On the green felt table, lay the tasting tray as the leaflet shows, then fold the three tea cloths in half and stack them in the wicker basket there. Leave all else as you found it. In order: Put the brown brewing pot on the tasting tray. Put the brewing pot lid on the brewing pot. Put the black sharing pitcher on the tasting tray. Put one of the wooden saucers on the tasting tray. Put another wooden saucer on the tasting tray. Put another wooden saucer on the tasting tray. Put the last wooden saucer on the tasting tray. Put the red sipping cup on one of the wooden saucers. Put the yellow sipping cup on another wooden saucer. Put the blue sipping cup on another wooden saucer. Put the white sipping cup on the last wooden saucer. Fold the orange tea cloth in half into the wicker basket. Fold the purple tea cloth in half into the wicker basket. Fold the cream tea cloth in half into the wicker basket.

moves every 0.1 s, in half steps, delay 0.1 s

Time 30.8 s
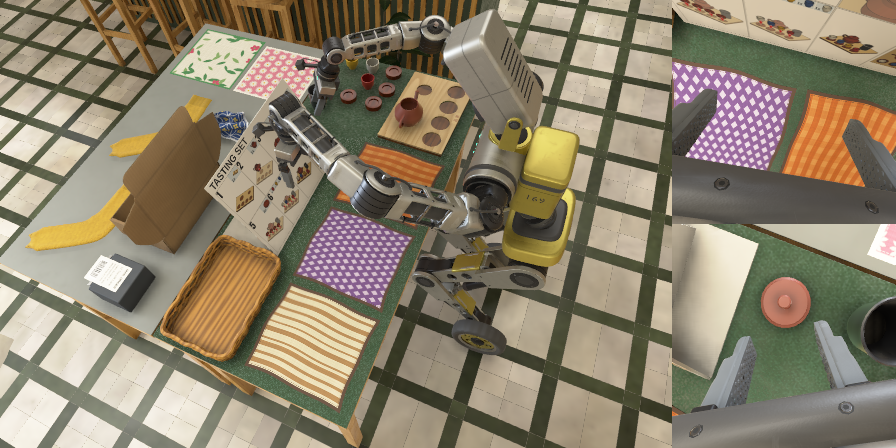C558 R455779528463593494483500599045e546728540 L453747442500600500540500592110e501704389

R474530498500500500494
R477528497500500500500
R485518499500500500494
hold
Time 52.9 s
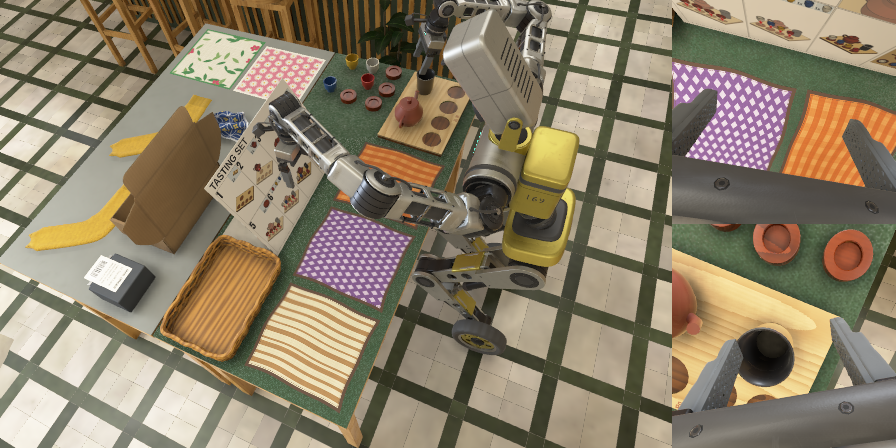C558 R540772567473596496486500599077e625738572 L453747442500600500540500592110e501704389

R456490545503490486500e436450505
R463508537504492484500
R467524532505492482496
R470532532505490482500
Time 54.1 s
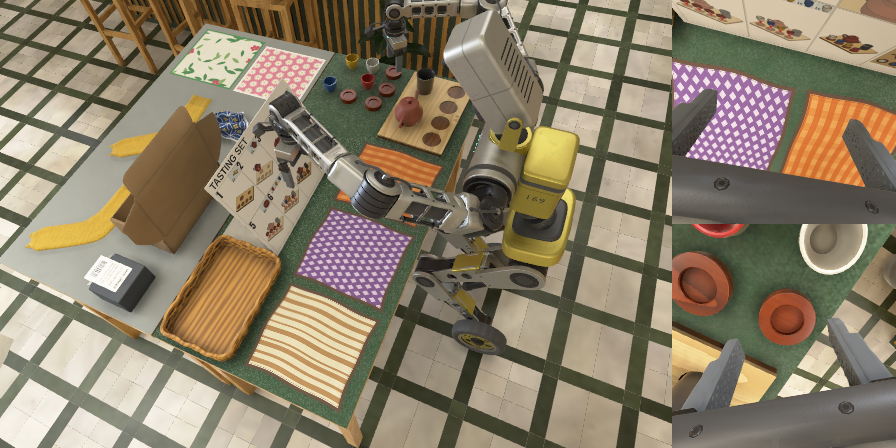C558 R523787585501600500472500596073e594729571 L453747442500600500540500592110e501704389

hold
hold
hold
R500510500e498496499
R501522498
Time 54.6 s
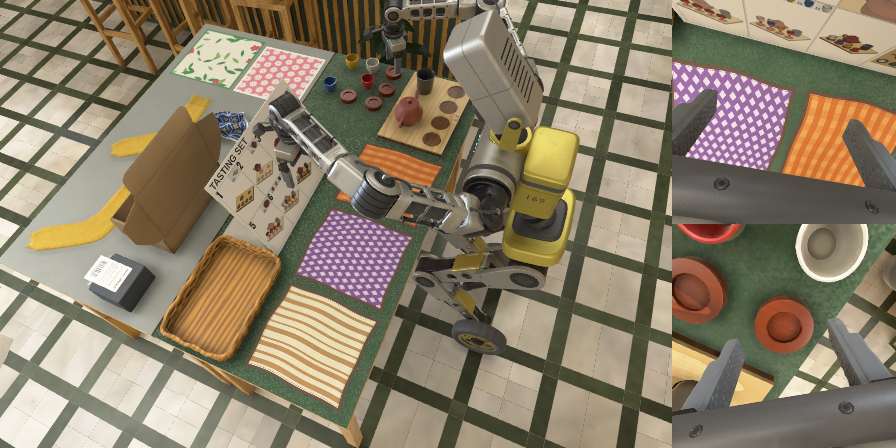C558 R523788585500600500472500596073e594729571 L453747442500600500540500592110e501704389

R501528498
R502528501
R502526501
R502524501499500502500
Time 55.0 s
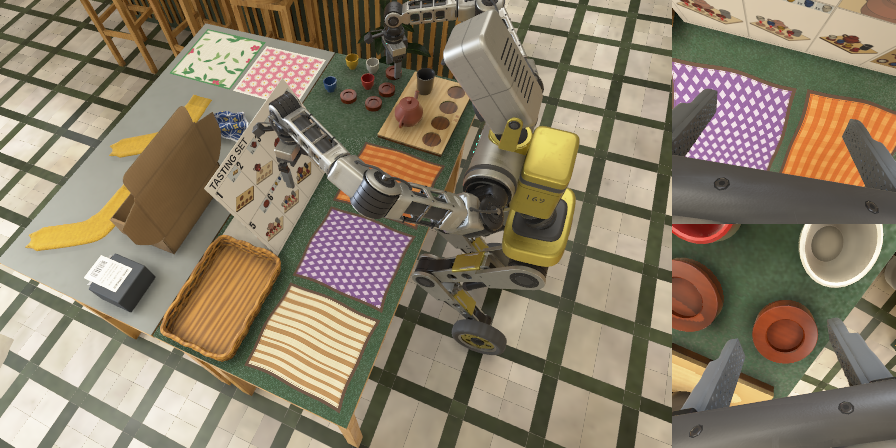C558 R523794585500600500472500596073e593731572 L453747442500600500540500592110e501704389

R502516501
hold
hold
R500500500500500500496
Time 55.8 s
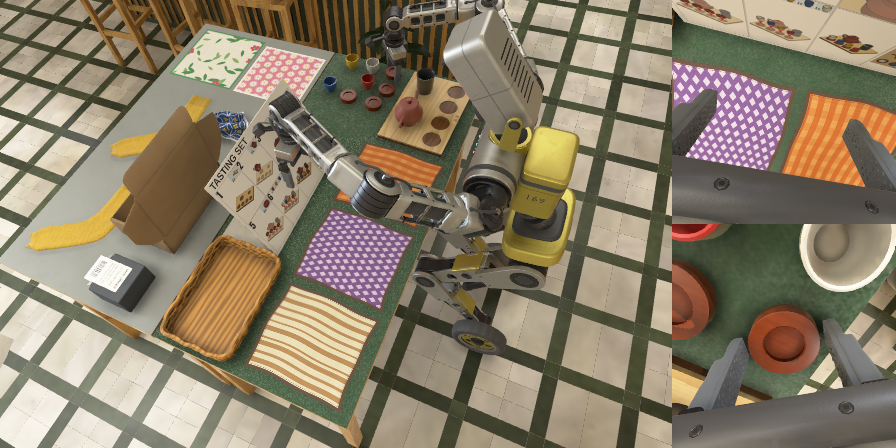C558 R523797585500600500472500596066e594732572 L453747442500600500540500592110e501704389

hold
R500500500500500500496
hold
R500500500500500500496
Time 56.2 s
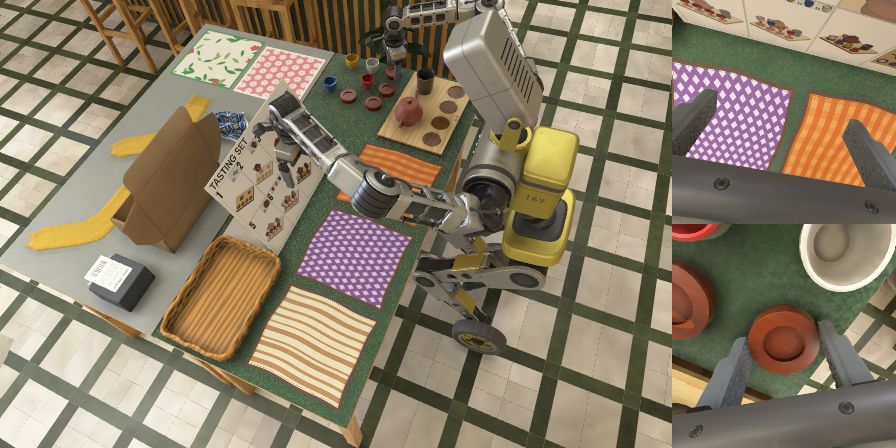C558 R523797585500600500472500596058e594732572 L453747442500600500540500592110e501704389

hold
R500500500500500500496
R500500500500500500505
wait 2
R500484500
R503470499
R519464503
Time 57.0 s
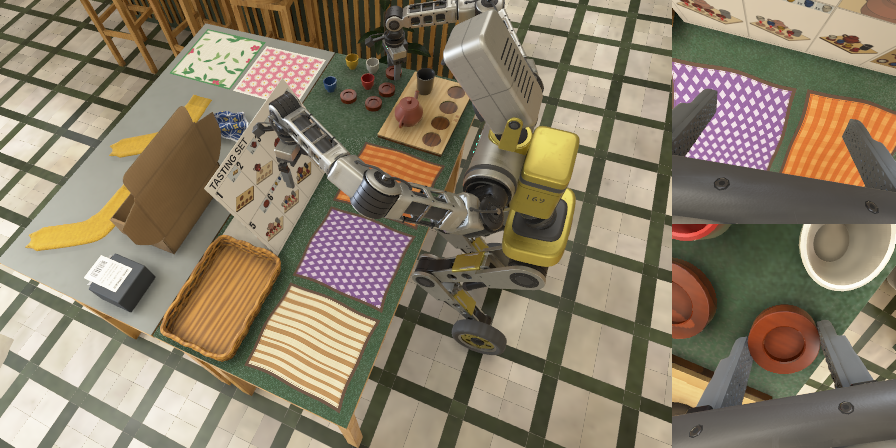C558 R523795585499600500472500596057e594731572 L453747442500600500540500592110e501704389

R539468507
R549468510
R551470506
R551482497e551504502
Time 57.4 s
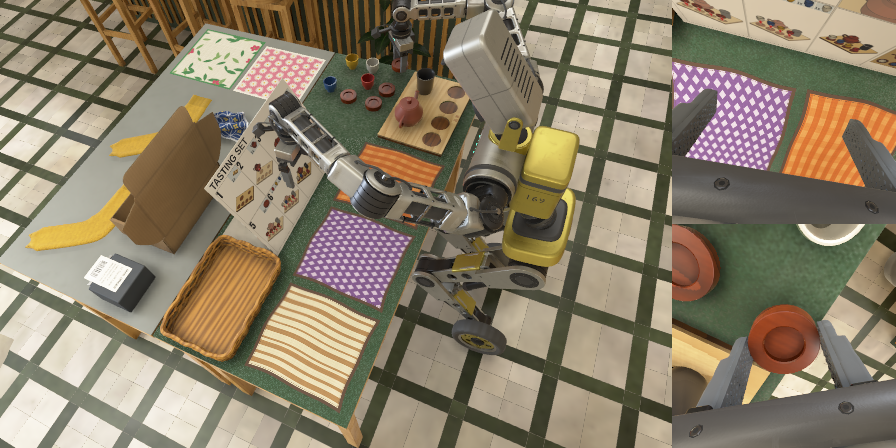C558 R533787586499600500472500596057e604731573 L453747442500600500540500592110e501704389

R553492489e552504500
R555498486e555512499
R556498484e555522499
R556498484
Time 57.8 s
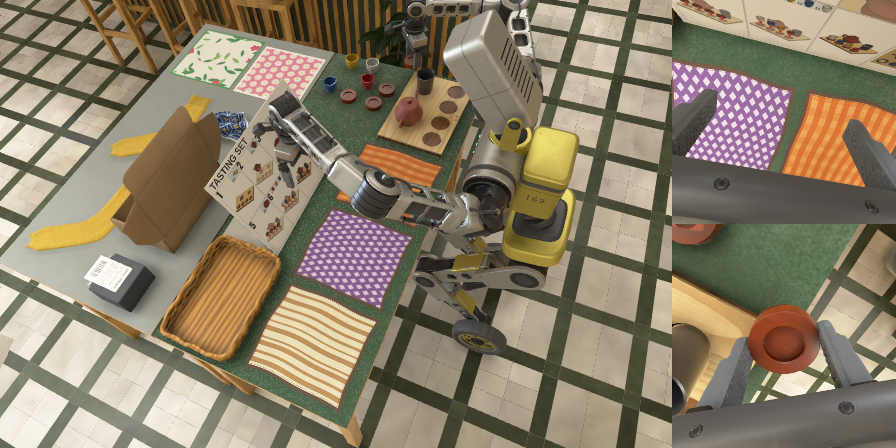C558 R543786584499600500472500596057e616734573 L453747442500600500540500592110e501704390

R556498484
R556498484
R554498483
R548498473
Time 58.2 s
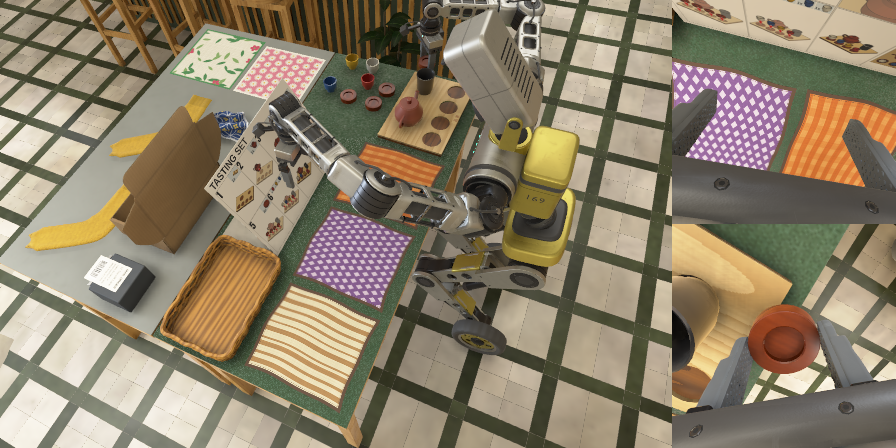C558 R556785580499600500472500596057e627741571 L453747442500600500540500592110e501704389

R542500463
R538502457
R538502457
R538502457
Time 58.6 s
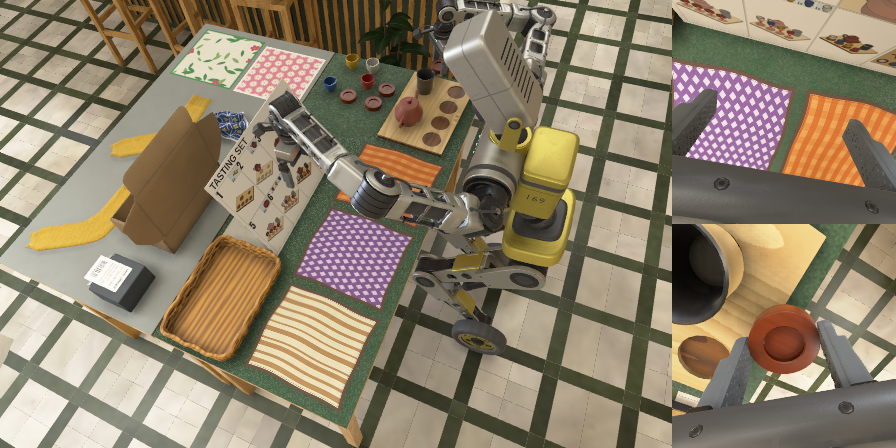C558 R565786572499600500472500596057e635747569 L453747442500600500540500592110e501704389

R540500458
R540500458e529534484
R536502458
R521510464
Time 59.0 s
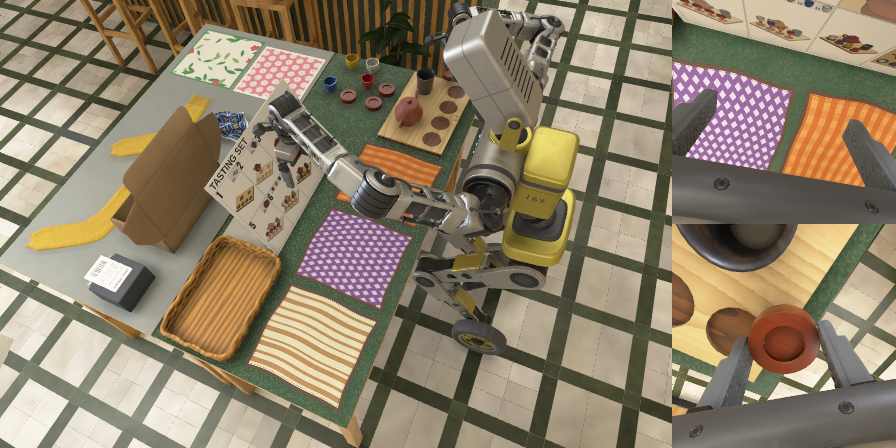C558 R573786563499600500472500596057e642754565 L453747442500600500540500592110e501704390

R509514471
R502518474
R501518473
R501518473
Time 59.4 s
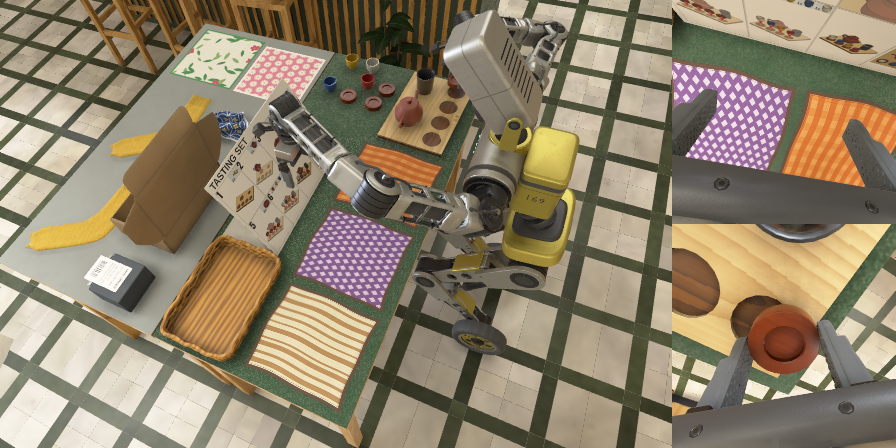C558 R574789557500600500472500596057e643755564 L453747442500600500540500592110e501704390

R500516475
R500510487
R500504496
hold
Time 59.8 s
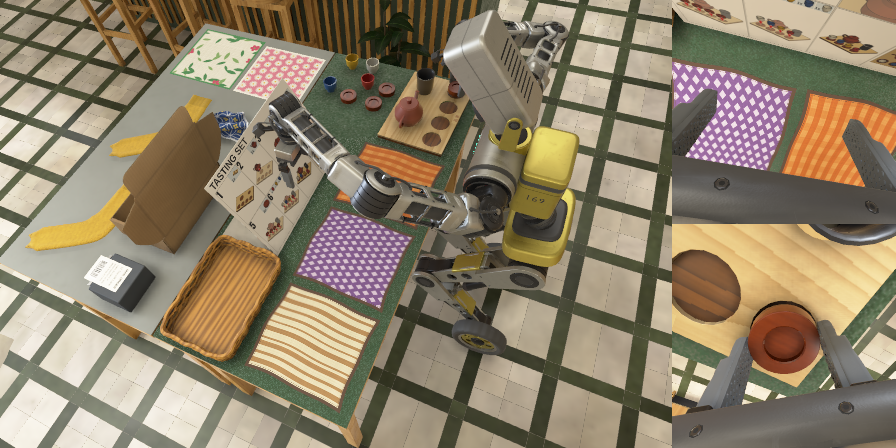C558 R574792553500600500472500596057e643756564 L453747442500600500540500592110e501704390

hold
R500504500
R500506500
R500508500
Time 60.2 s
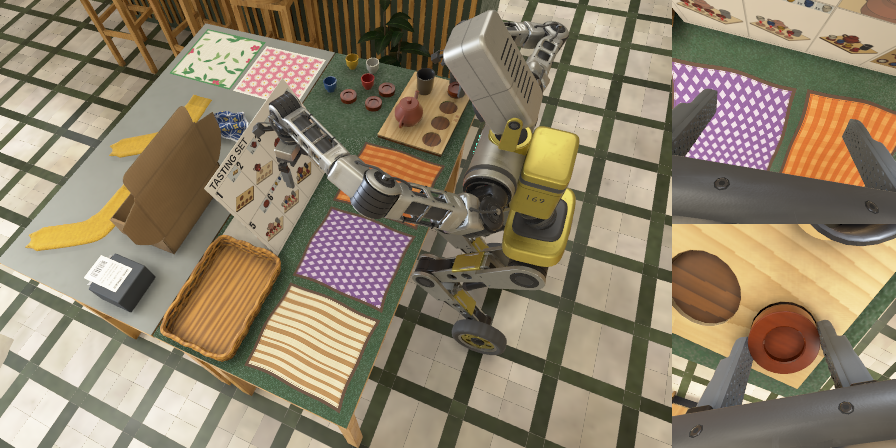C558 R574792553500600500472500596057e644756564 L453747442500600500540500592110e501704390

R500510500
R500510500
R500508500
hold
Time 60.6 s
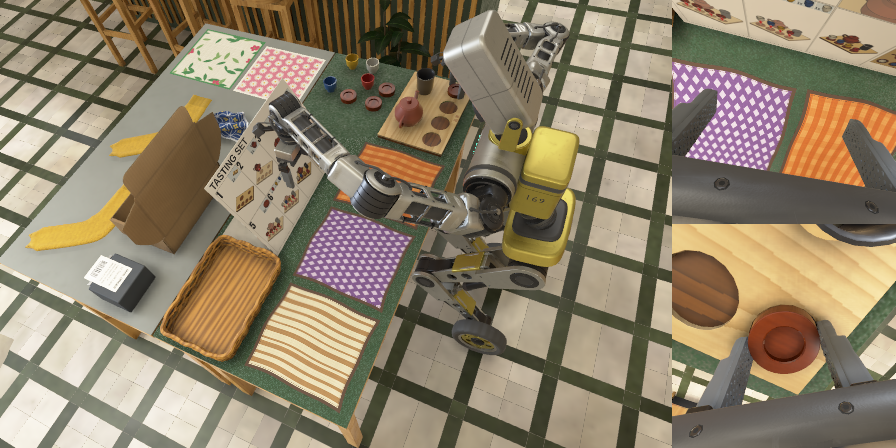C558 R574794553500600500472500596057e644756564 L453747442500600500540500592110e501704390

R500502500
hold
hold
R500502500500500500514
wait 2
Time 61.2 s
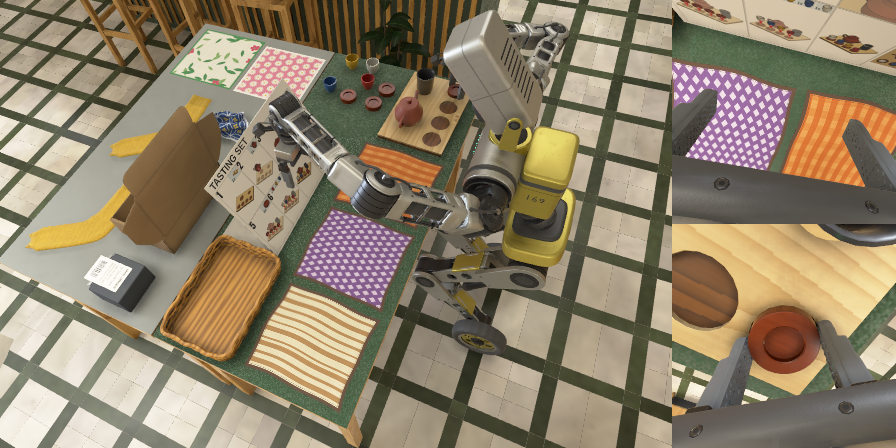C558 R574795553500600500472500596071e644756563 L453747442500600500540500592110e501704390

hold
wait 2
R500486500
R500470500
R499464502
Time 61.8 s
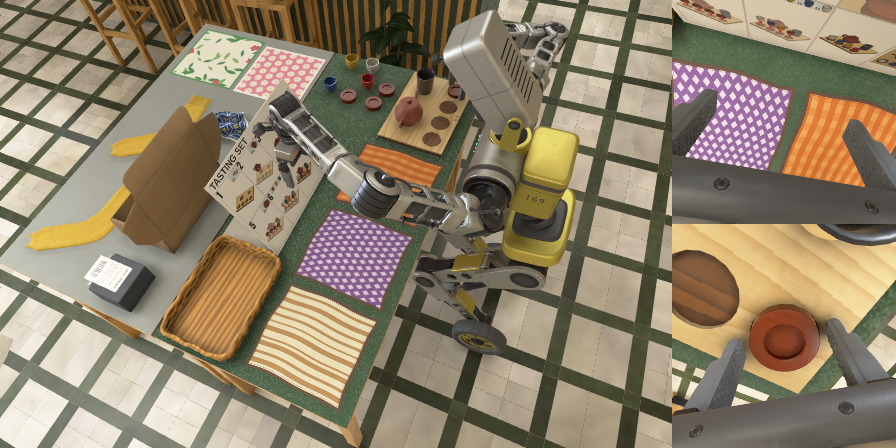C558 R574792553499600500472500596071e644755564 L453747442500600500540500592110e501704390

R499464502
R494462499
R487458500
R482456500
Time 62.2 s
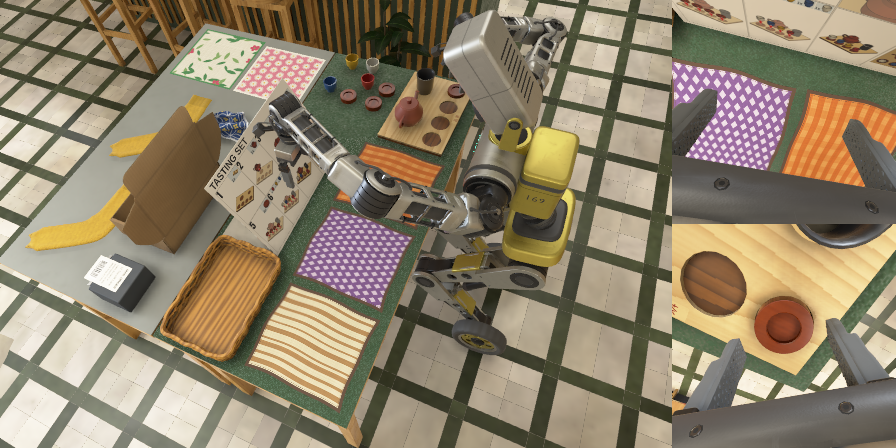C558 R573783553500600500471500596071e640752566 L453747442500600500540500592110e501704390

R482456500
R482458500
R479460500
R466472505
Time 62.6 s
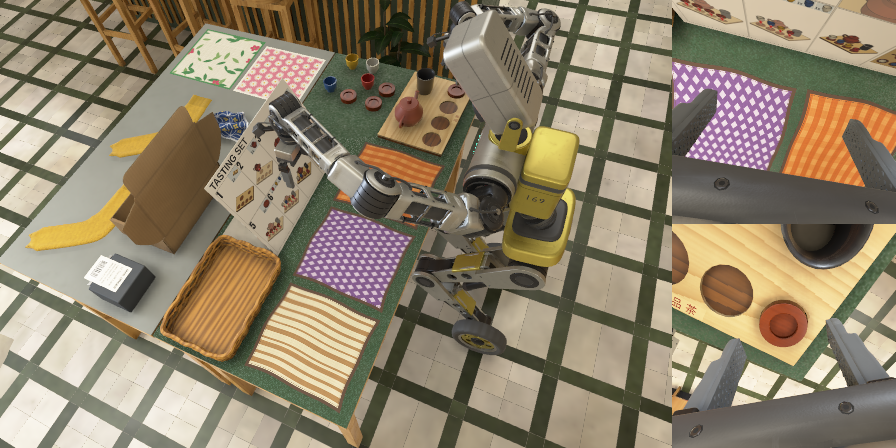C558 R569774553500600500472500596071e634746569 L453747442500600500540500592110e501704390

R451486511
R443492513
R443492513
R444492511
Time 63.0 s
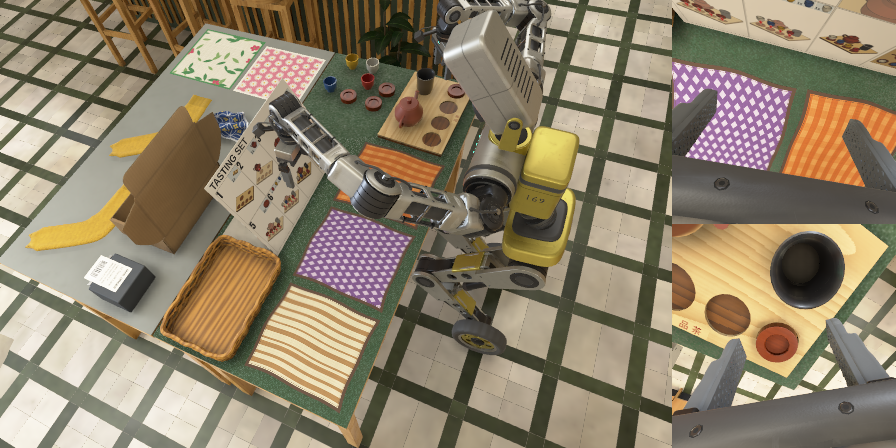C558 R558771556500600500472500596071e625738572 L453747442500600500540500592110e501704390

R443494510500500500500e452460504
R440498511501500498500
R438502510503500495500
R438506510503500495500
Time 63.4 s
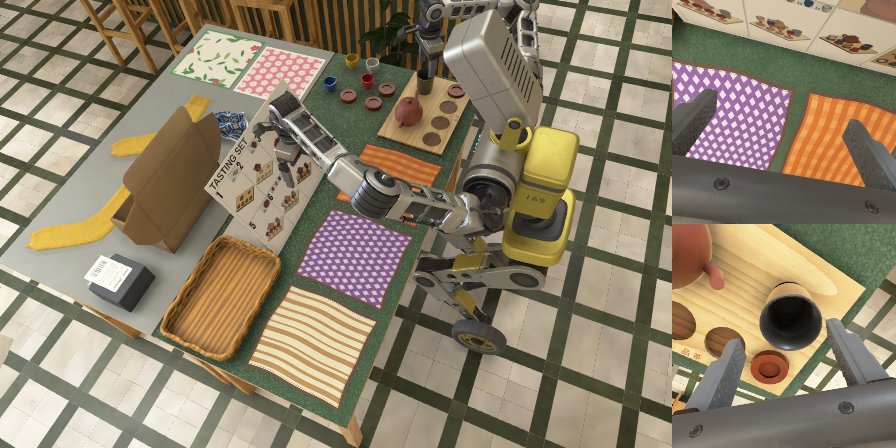C558 R545771558502600500472500596071e613730572 L453747442500600500540500592110e501704389

R438506510503500495500
R438504510503500495500
R438506510503500495500
R445514510e445484489
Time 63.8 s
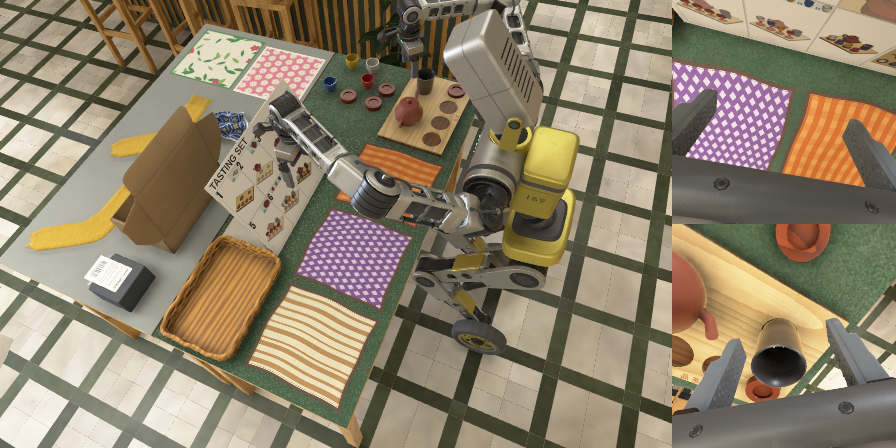C558 R532772560507600502472500596071e599725571 L453747442500600500540500592110e501704389

R455522508500500500500
R461524509
R460526511
R460526511
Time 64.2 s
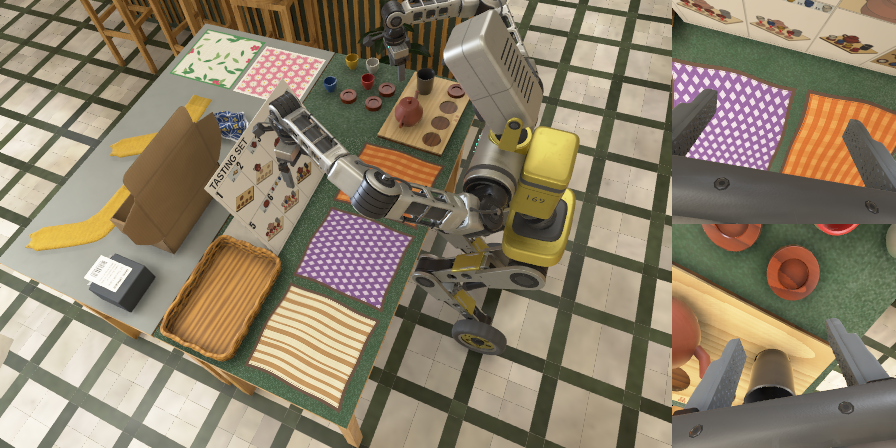C558 R523777562507600502472500596071e590725569 L453747442500600500540500592110e501704389

R462528507
R474530507
R486532506
R491534504
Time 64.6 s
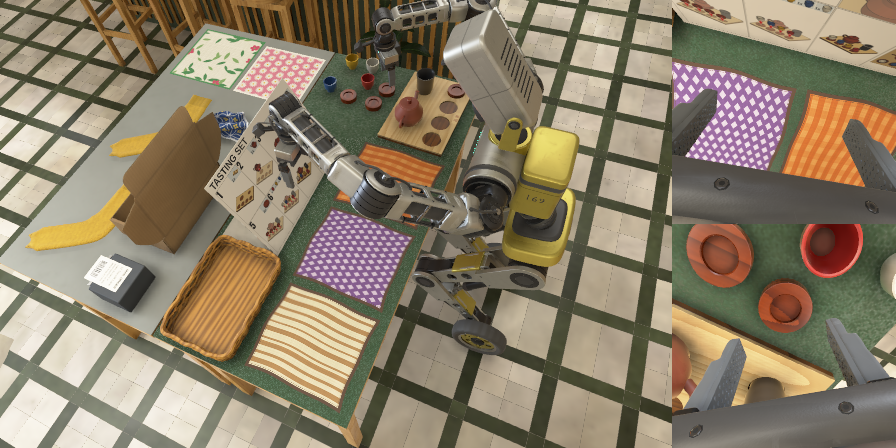C558 R517784564507600502472500596071e585727568 L453747442500600500540500592110e501704389

R492534503
R496532500
R500528500e497504501
R502528501
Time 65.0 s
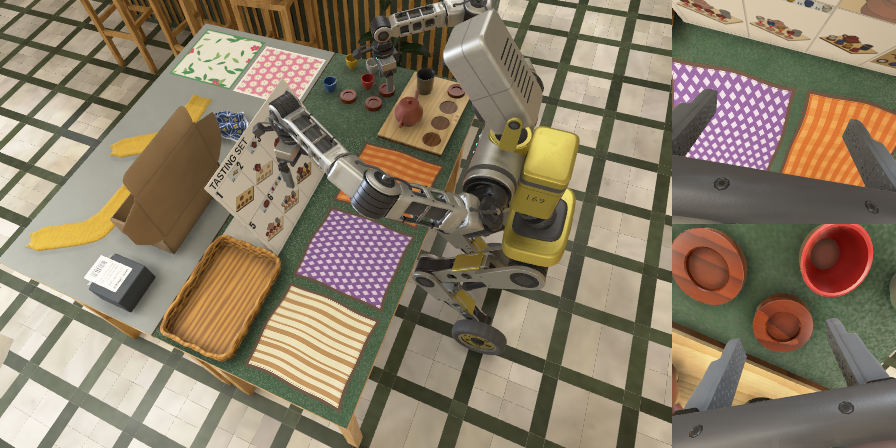C558 R516791564507600502472500596071e584729569 L453747442500600500540500592110e501704389

R500526500
R500528500
R500526500
R502516501
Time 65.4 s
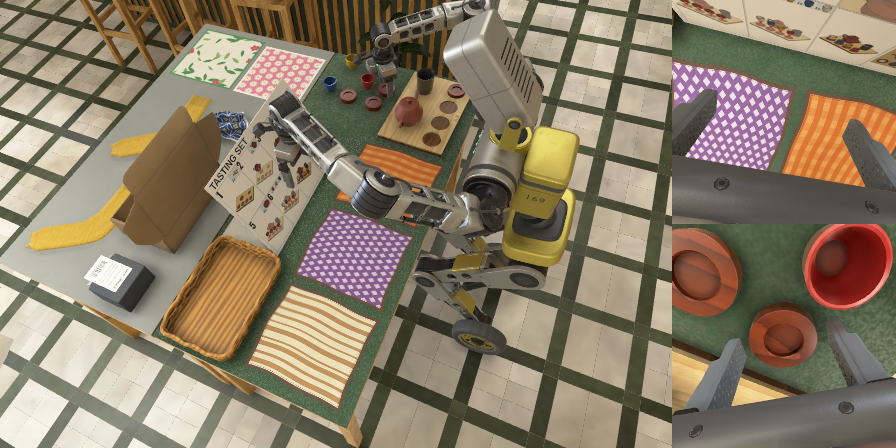C558 R516796564507600502472500596071e583731569 L453747442500600500540500592110e501704389

hold
R500500500
hold
R500500500500500500496
hold
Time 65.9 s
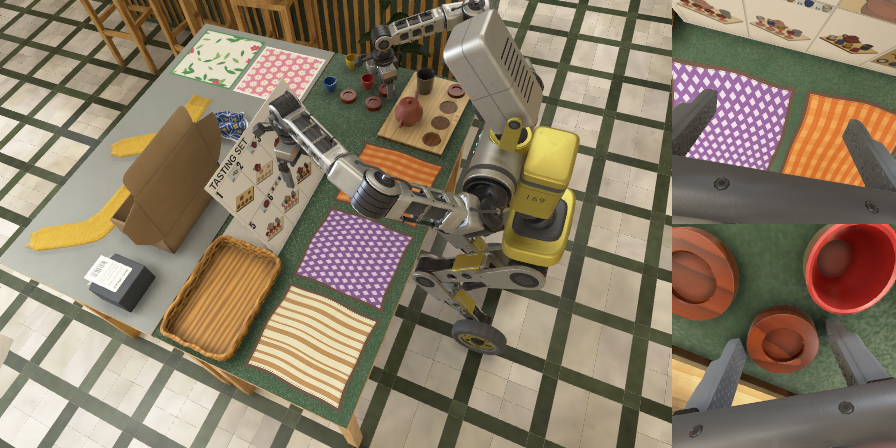C558 R516797564507600502472500596066e583731569 L453747442500600500540500592110e501704389

R500500500500500500496
hold
R500500500500500500496
hold
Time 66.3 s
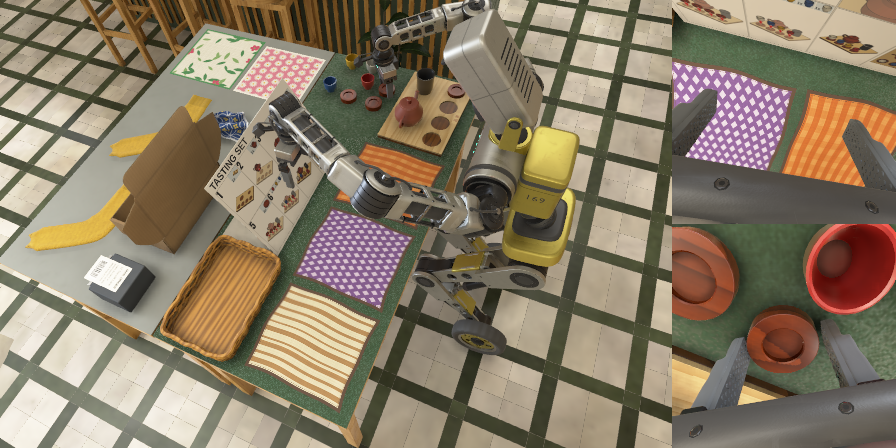C558 R516797564507600502472500596058e583731569 L453747442500600500540500592110e501704389

R500500500500500500496
hold
R500500500500500500496
hold
R500500500500500500496
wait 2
R500480500
R500460500
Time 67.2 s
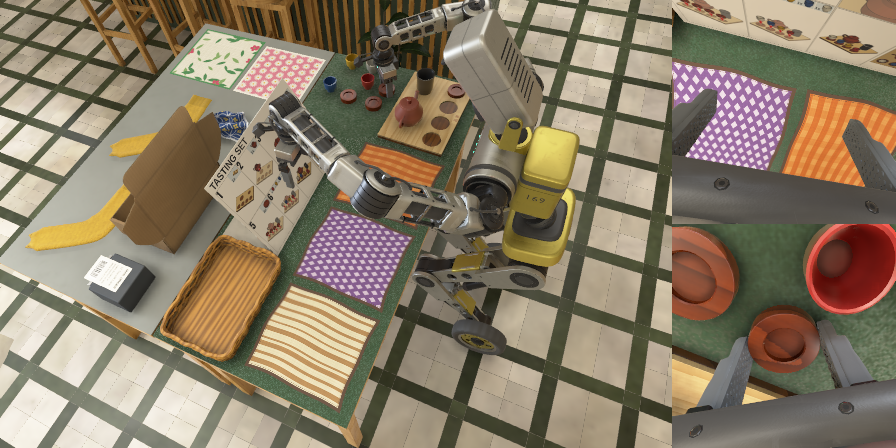C558 R516797564507600502472500596057e583731569 L453747442500600500540500592110e501704389

R506450497
R513454493
R515454492e514478499
R515454492
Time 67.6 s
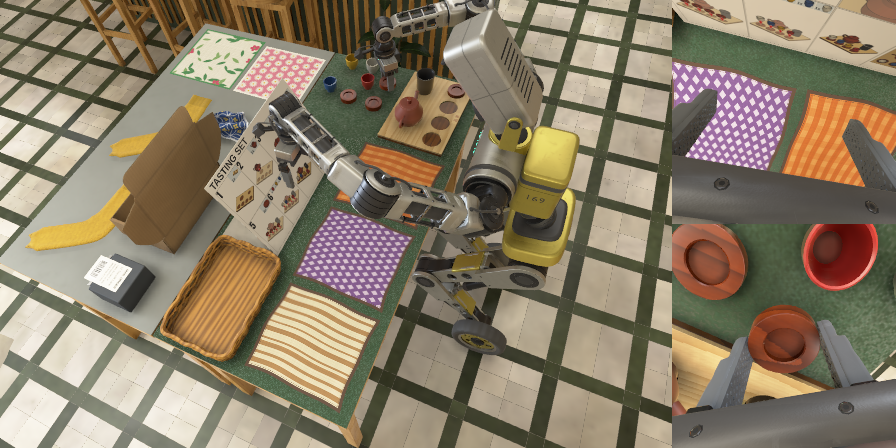C558 R518787563507600502472500596057e586727569 L453747442500600500540500592110e501704389

R515452492
R518454491
R530460486
R542468479
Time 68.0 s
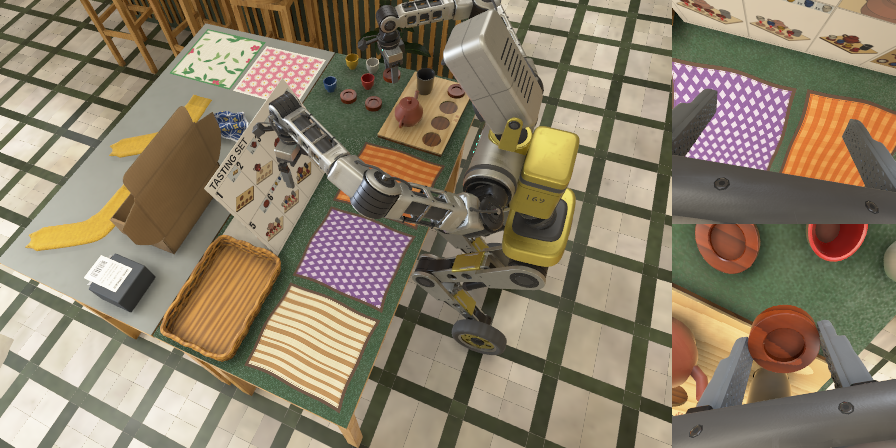C558 R521777561507600502472500596057e590724569 L453747442500600500540500592110e501704389

R549472476
R550476474
R553484472e543498504
R559494470e547502505
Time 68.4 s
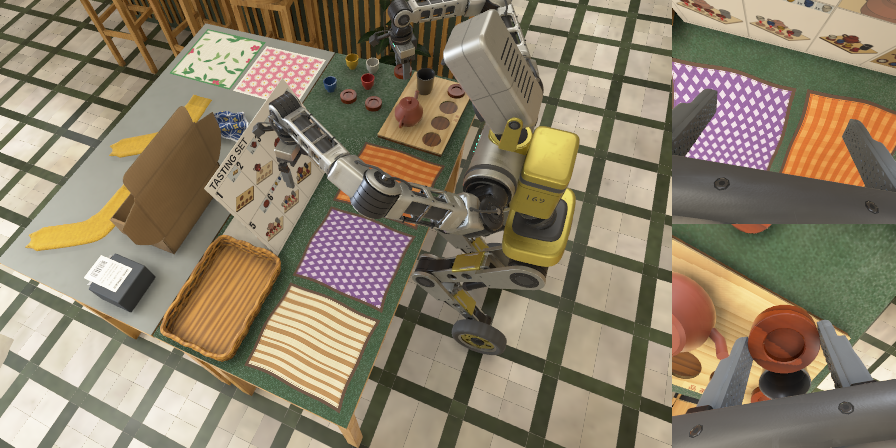C558 R532771556506600502472500596057e600724571 L453747442500600500540500592110e501704390

R561500466
R561502466
R561500466
R561500466
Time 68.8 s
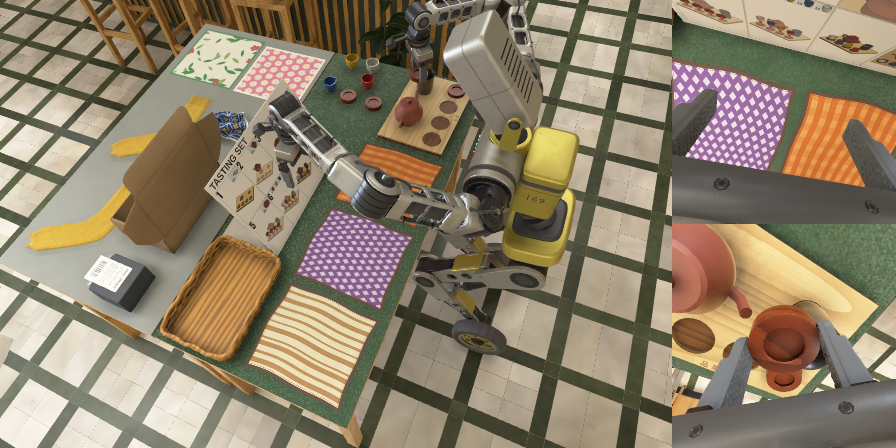C558 R545771549506600502472500596057e610727572 L453747442500600500540500592110e501704390

R561500466
R561502466
R550516470
R538532475
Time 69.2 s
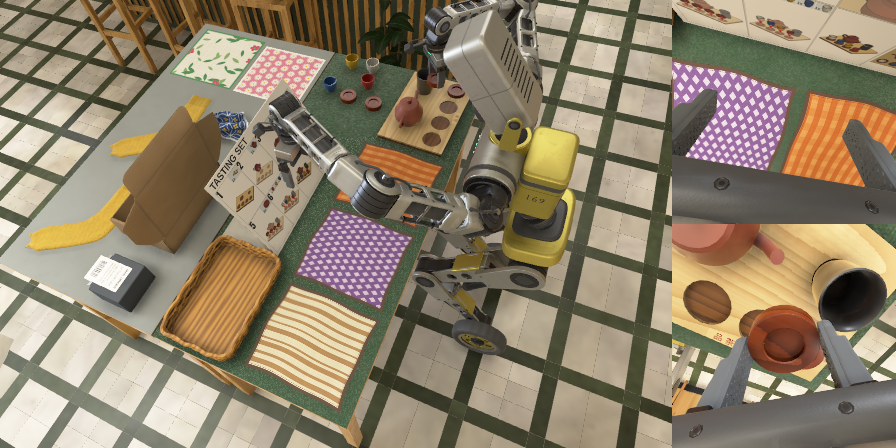C558 R557771542506600502472500596057e618732572 L453747442500600500540500592110e501704390

R530540477
R529540479
R519538485
R509538496
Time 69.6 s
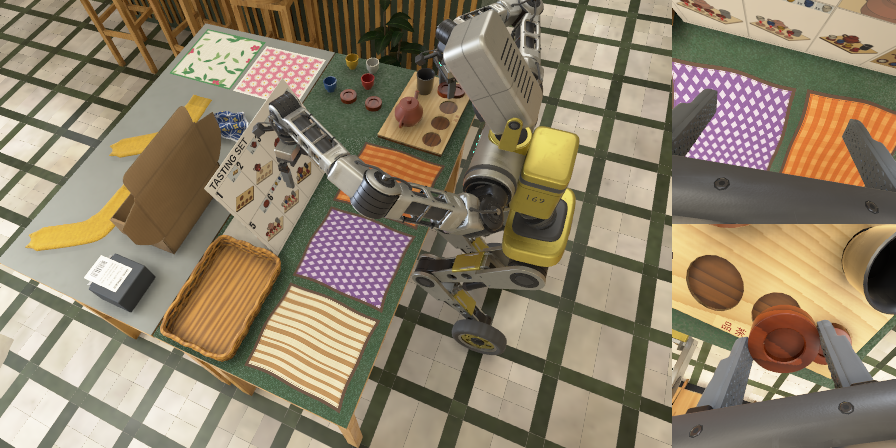C558 R564780537507600502472500596057e622737572 L453747442500600500540500592110e501704390

R503538499
R504538497
R504538497
R505534498
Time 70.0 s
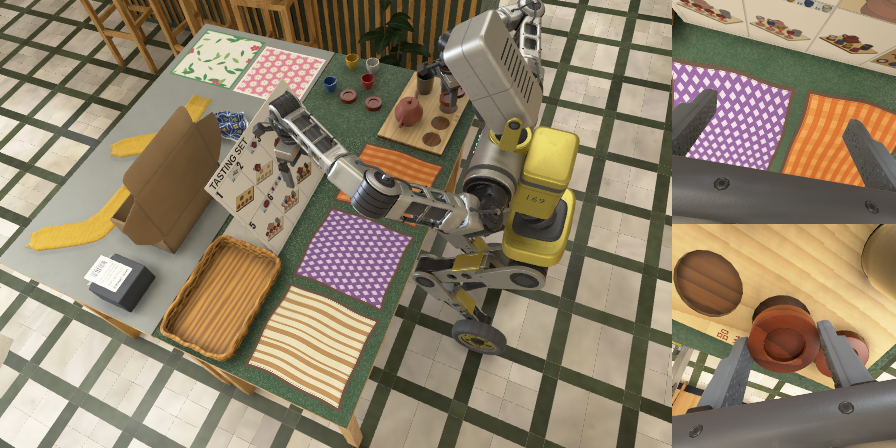C558 R565789537507600502472500596057e623739572 L453747442500600500540500592110e501704390

R503520499
hold
R500500500
R500500500
hold
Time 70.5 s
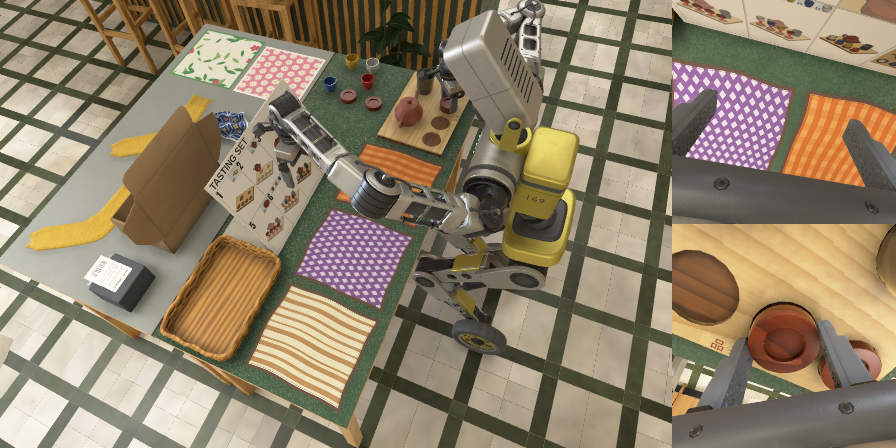C558 R566792537507600502472500596057e624740572 L453747442500600500540500592110e501704390

R500504500
R500506500
R500508500
R500510500
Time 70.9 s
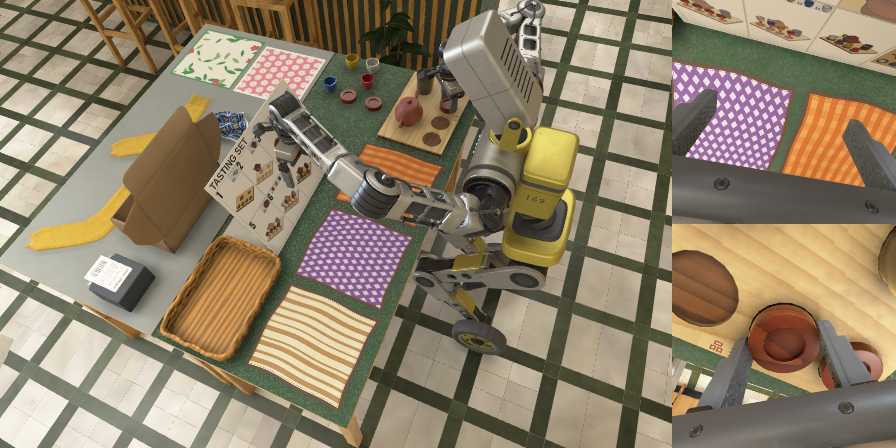C558 R566793537507600502472500596057e624741572 L453747442500600500540500592110e501704390

R500510500
R500510500
hold
hold
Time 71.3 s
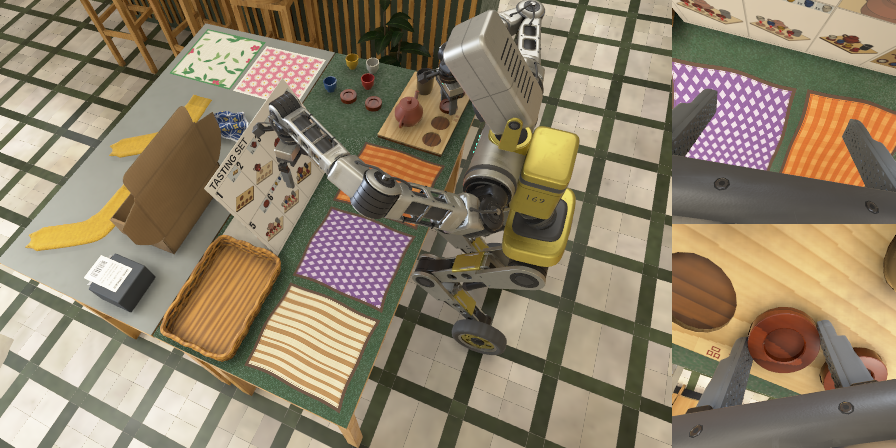C558 R566794537507600502472500596057e624741572 L453747442500600500540500592110e501704390

R502502501500500500514
hold
hold
hold
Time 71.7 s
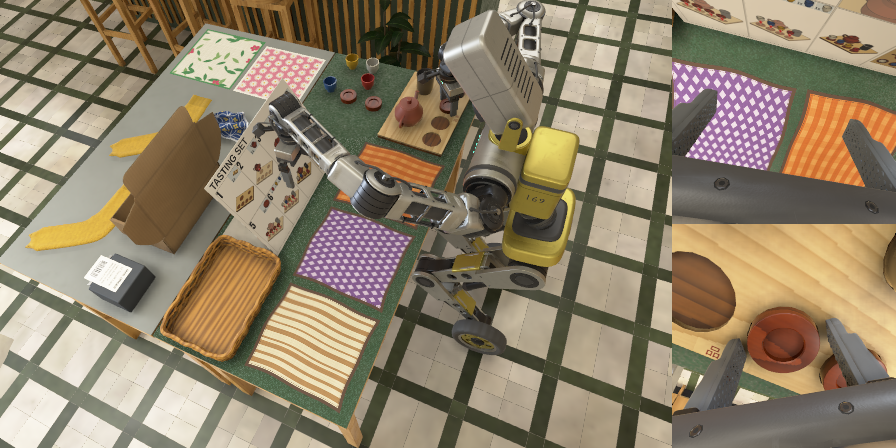C558 R566795537507600502472500596070e624741572 L453747442500600500540500592110e501704390

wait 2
R501488498
R501472498
R500464500
R497462501e496480498
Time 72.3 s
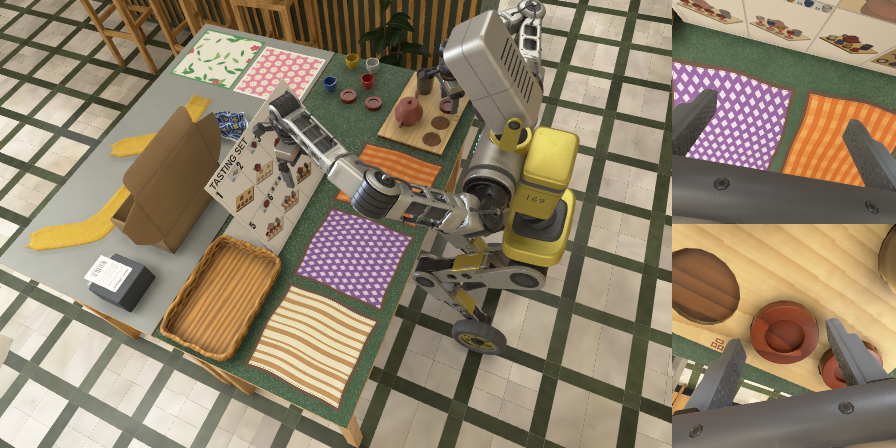C558 R566790536507600502472500596071e624740572 L453747442500600500540500592110e501704390

R494452503e489478499
R487440507e487474500
R485434508
R480436508
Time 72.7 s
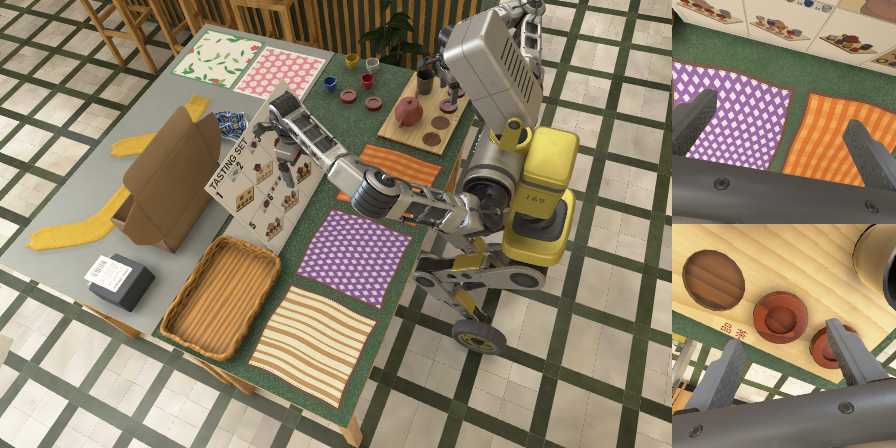C558 R563778538507600502472500596071e622735572 L453747442500600500540500592110e501704390

R461454513
R439472517
R428482521
R426484520
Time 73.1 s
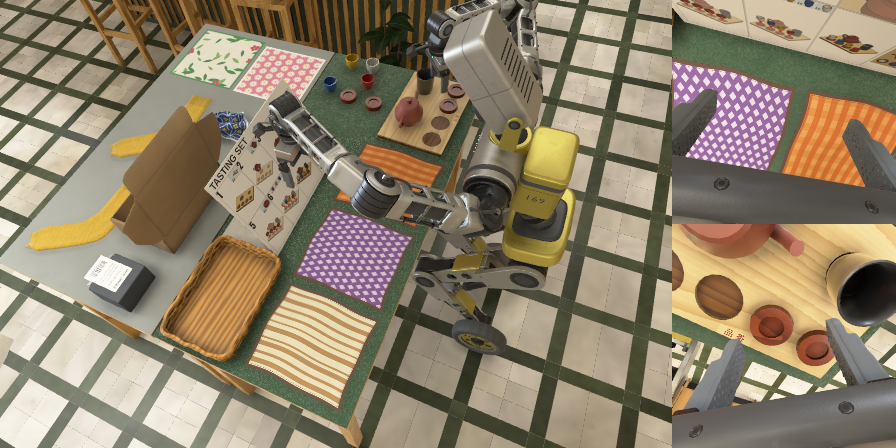C558 R550770542507600502472500596071e612727572 L453747442500600500540500592110e501704390

R425490517501498498500
R422498515501496498500e434468488
R420502514501496498500
R421502513503496499500
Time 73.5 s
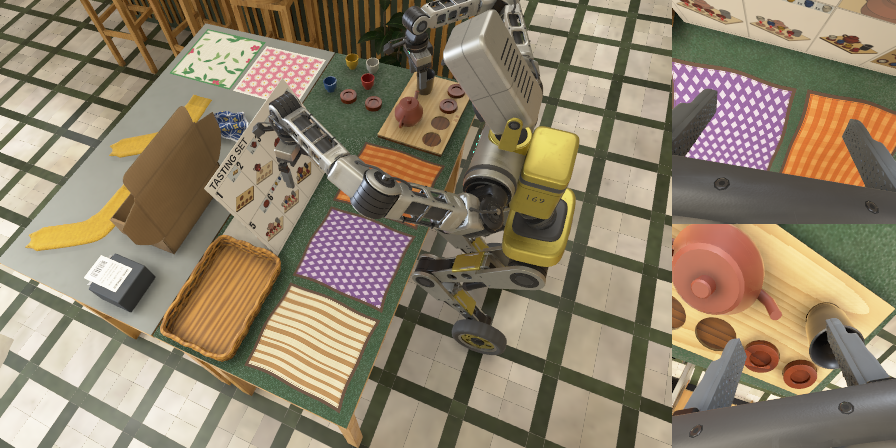C558 R536769544509600502470501595071e598721569 L453747442500600500540500592110e501704390

R421502513503494499500
R423504514501496498500
R434514510501498498500
R445526505e452500484
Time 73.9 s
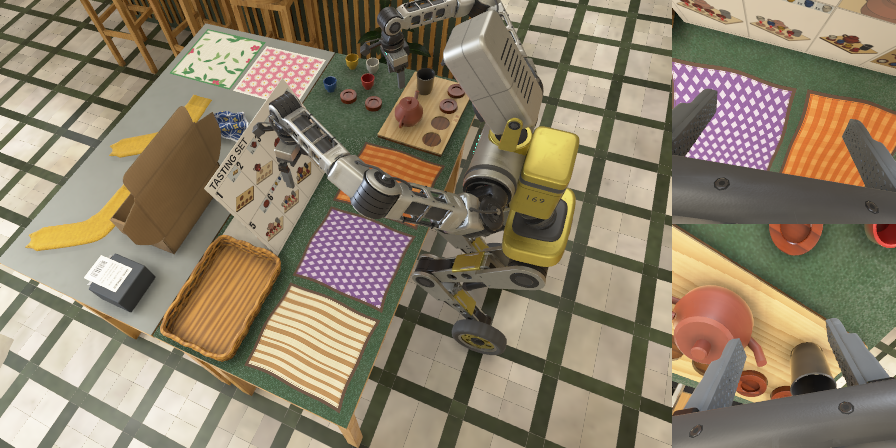C558 R520770547511599503467500594071e583720565 L453747442500600500540500592110e501704390

R451532503e460504486
R451534503e460508486
R452534504
R455532504
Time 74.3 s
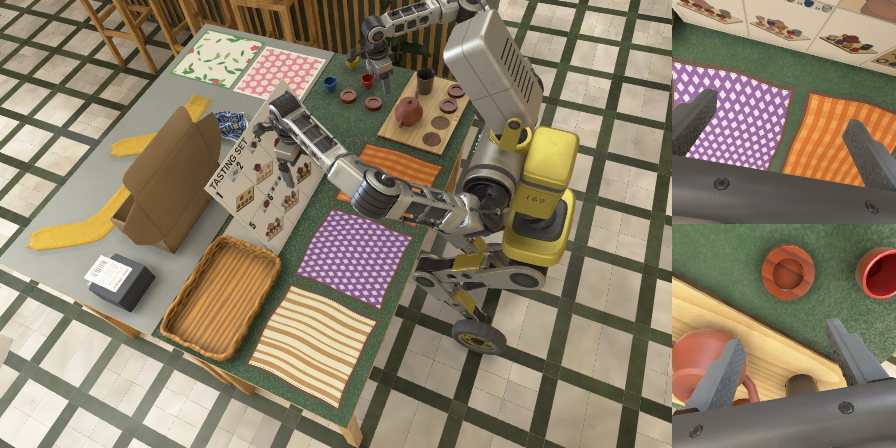C558 R509777548511599504467500594071e574721562 L453747442500600500540500592110e501704389

R467534503
R481538501
R490540502
R492538503
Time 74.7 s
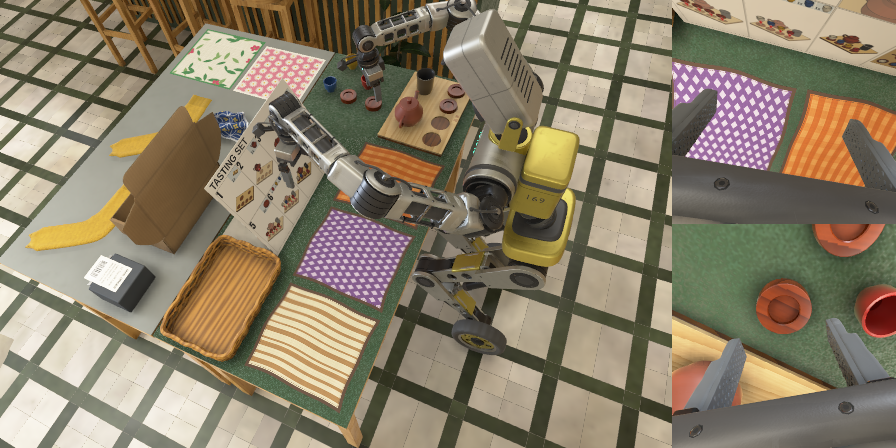C558 R504786548511599504467500594071e569725561 L453747442500600500540500592110e501704389

R495532502
R498528499
R501528498
R500528500
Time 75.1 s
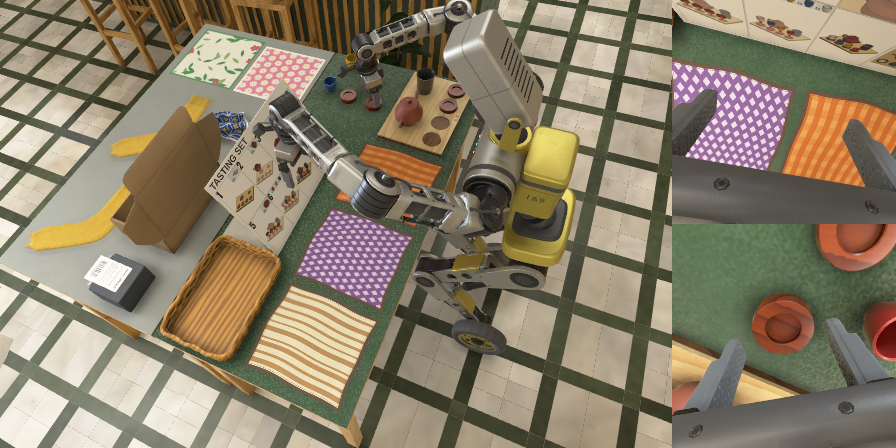C558 R504793548510599504467500594071e568728561 L453747442500600500540500592110e501704389

R499528502e498504499
R500524500
R500514500
hold
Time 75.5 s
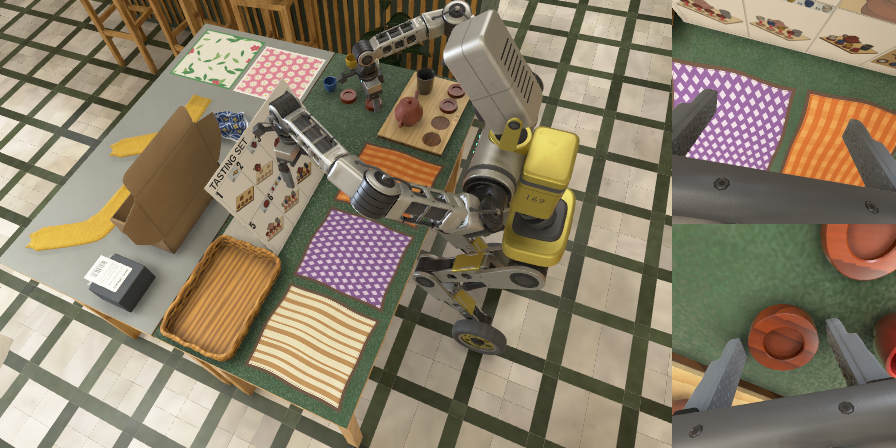C558 R504797548510599504467500594071e567729561 L453747442500600500540500592110e501704389

R500500500
hold
R500500500500500500496
hold
R500500500500500500496
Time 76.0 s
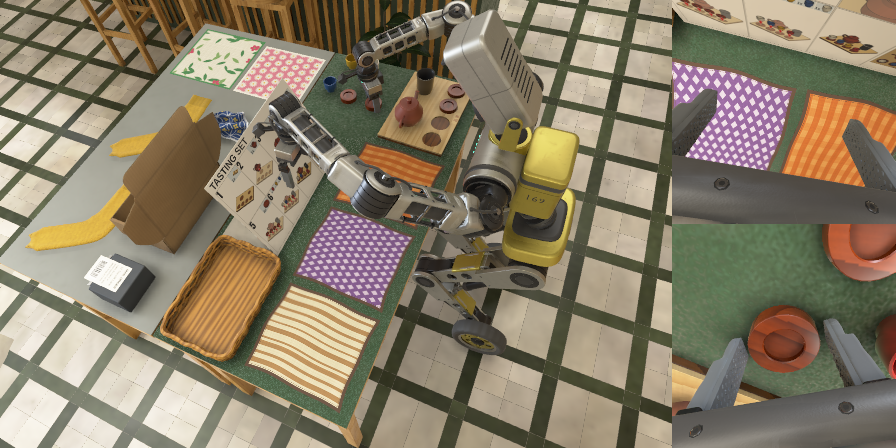C558 R504797548510599504467500594067e567730561 L453747442500600500540500592110e501704389

hold
R500500500500500500496
hold
R500500500500500500496
